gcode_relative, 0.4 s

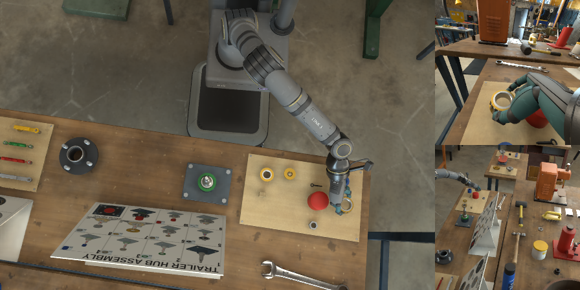R 573 369 45, 27 55 -79, 90 -43 0, 31, tips 12 10 104, 12 69 105, 5 38 53. Base. Camera 685 -26 1172, -23 -1 -97, -8 100 1

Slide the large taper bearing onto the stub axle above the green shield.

G91 G1 X-6.7 Y-75.1 Z49.8 A0.1 B-0.2 C-10.4 S15.4
